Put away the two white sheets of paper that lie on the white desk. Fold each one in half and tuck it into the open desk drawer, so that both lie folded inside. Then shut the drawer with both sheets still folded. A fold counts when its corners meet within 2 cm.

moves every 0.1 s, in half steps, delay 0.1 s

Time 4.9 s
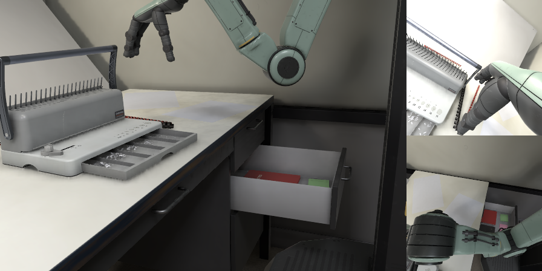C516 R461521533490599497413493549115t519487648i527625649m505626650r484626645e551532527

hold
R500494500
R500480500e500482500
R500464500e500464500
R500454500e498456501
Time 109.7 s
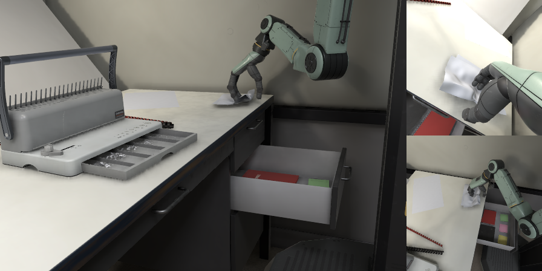C516 R539570624514599495410515540066t520513649i527598650m506598650r484600645e584531541

R499504498497498497500i500499500m499499500
R494500502493498485500t500504500i500496500m500496500r500496500
R487496504487500473500t500507500i500492500m500493500r500493500
R483496506485500467500t500510500i500490500m500490500r500490500
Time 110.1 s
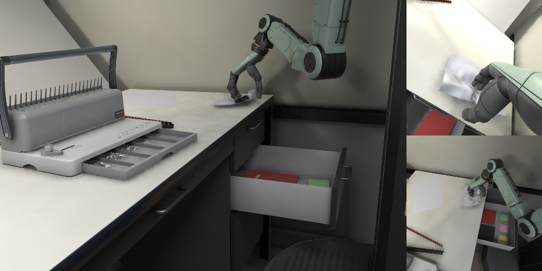C516 R538569624522597492411523539062t520514649i527596650m505596650r484598645e581530546

R482496508485500467500t499511500i500489500m500489500r500489500
R484496508485500467500t499511500i500496500m500495500r500490500
R484496508486500469500t500504500i500496500m500495500r500495500
R487498504491500480500t500503500i500497500r500497500
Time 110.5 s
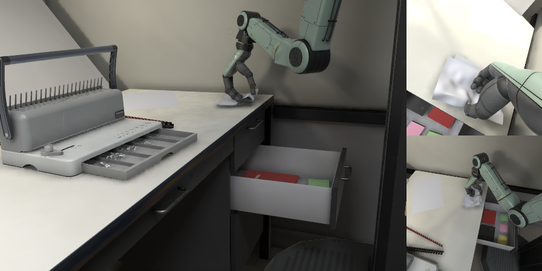C516 R536568626546587480420550535039t519527649i527585650m505585650r484585645e572527559

R490500503495500491500i500499500m500499500r500497500
R494502502t500506499i500498500m500499500r500495500
R496502501t500502500r500499500
R496504501t500503499m500499500r500498500
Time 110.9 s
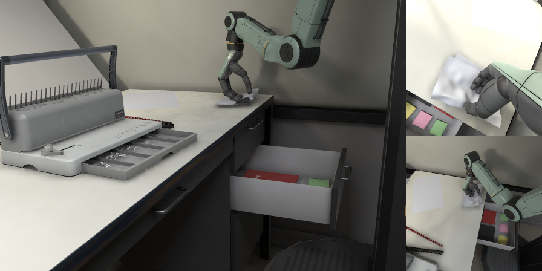C516 R534568626552583477424556533033t519530649i527583650m505583650r484581645e570525561

R494504502t500499500r500502500
hold
Rm500501500
hold
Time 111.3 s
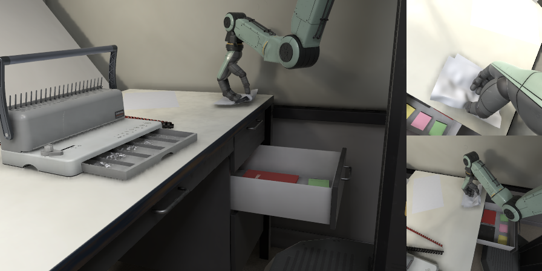C516 R533568626551583477424556533032t519530648i527582650m505581649r484582645e570525561

Rr500501500
R500500500501500502500t500499500i500501500m500502501r500502500
R504502499506500513500
R510502497512500523500r500502501
R513504494512500530500r500501501
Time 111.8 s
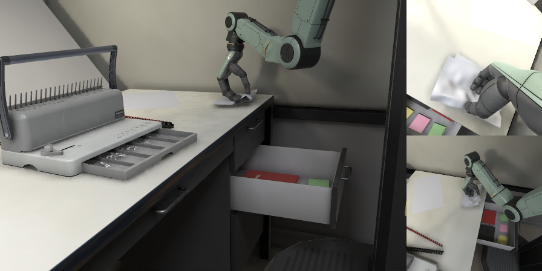C516 R533569627546587480421550535033t519530648i527582650m505582650r484583645e573527557

R513506494512498532500m500502500
R511506494515500533500i500501500
R511508496515500533500t500498500i500502500m500504500r500502499
R511508496512500530500m500502500
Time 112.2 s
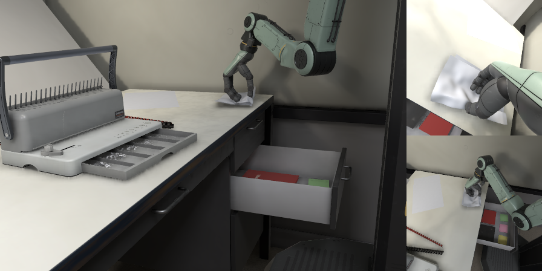C516 R535570626523597490411525539035t519529648i527583650m505584650r484584646e582531546

R511508494511500526500t500497500i500503500r500503500
R509510495510500524500t500497501i500503501m500501500r500504500
R507512496509500520500
R505510496508500516500i500501500
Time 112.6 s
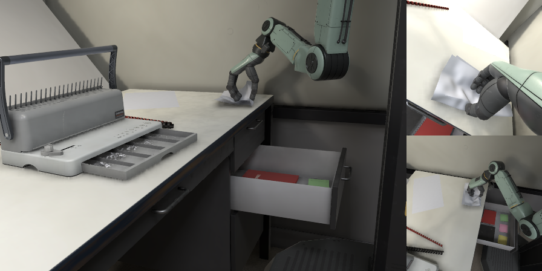C516 R536571625503600499408504540041t518526649i527586650m505586650r484586645e586532537

R506510498506500513500r500502501
R504510499502500508500t502497500
hold
hold
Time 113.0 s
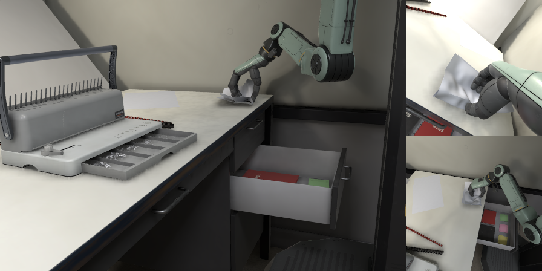C516 R537571625496600502408495540040t519527649i527586650m505587650r484588645e587532534

hold
R499504498t502497501
R499486498499500498500r500499500
R498464501496500495500t502497501
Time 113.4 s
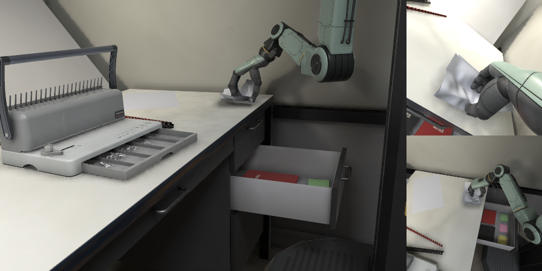C516 R537570625497600502408496540042t520525649i527586650m505587650r484588646e587532534

R496448501496500493500
R499444503497500490500t499501500
R508448516497500490500t499502499
R518456530494500489500
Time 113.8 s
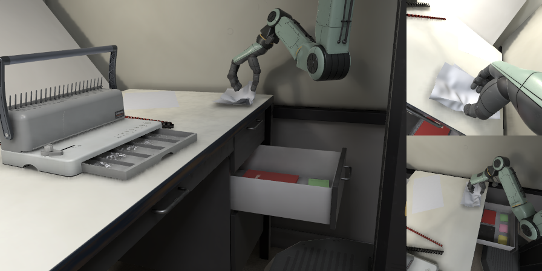C516 R537558626503600500408503540043t520525649i527586650m505587650r484587646e585531542

R528470546492500488500
R536482560493500485500
R540486563493500485500
R538486559494500487500
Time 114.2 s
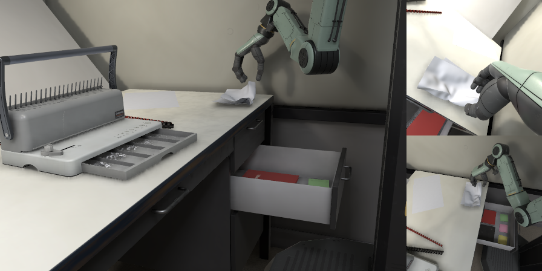C516 R545553638513599494409514539042t520526648i527586650m505587650r484587646e582528557

R531488549496500489500
R522492535497500490500
R512496517
R504498505
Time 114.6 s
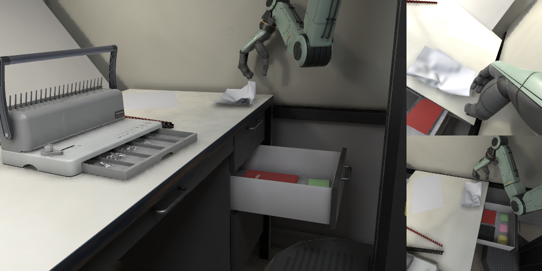C516 R551551646519598491410521539042t520526648i527586650m505587650r484587646e582525567

hold
hold
R499502477501496502500
R498504450502490506500
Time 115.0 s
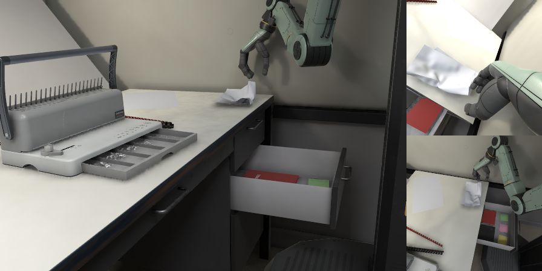C516 R550551644519598492410520538042t520526648i527586650m505587650r484587646e582525565

R499506427502484508500
R501506413502480508500
R499508408502480508500
R498512410501480508500
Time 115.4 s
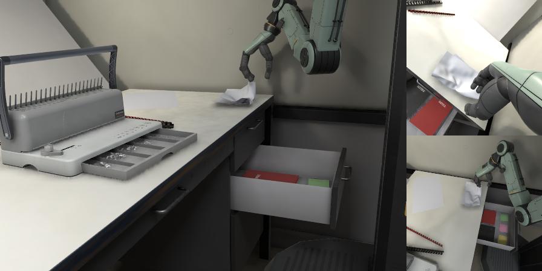C516 R550553626513599497404514526042t520526648i527586650m505587650r484587646e585530549

R495520420501480508500
R492524431500480506500
R490528442499480503500
R491532454498484501500
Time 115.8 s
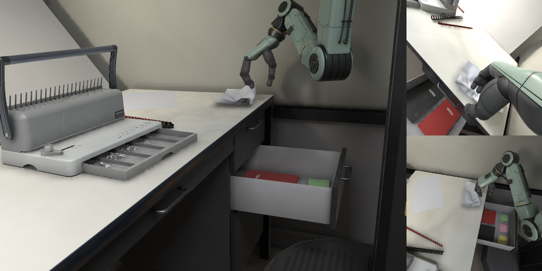C516 R548558611509600500401509510042t520526648i527586650m505587650r484587646e587532535

R494534475498492501500
R495532491
R491528499498502501500
R488524502500506500500
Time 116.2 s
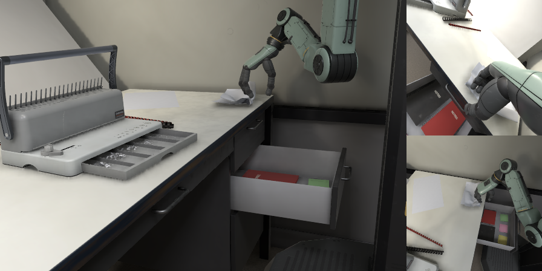C516 R547565607509600499401509507042t520526648i527586650m505587650r484587646e587532531

R487522500500508500500
R489522499501510502500m500499500
R492520501501510502500
R496520499500508500500
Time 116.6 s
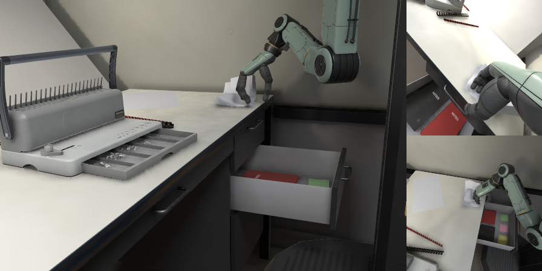C516 R544569607508600499401509514041t520526648i527586650m505586650r484587645e588532528

hold
R500506500
Rm500501500
R500502500
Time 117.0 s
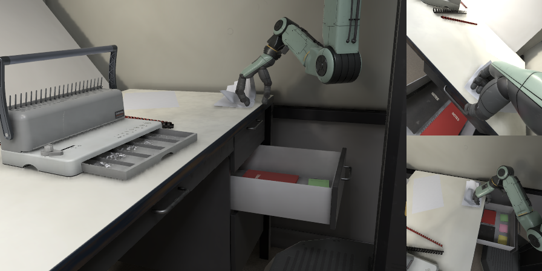C516 R544571607508600499402508516041t520526648i528586650m505585650r484587645e588532527

hold
hold
Ri499500501
Rm500502501
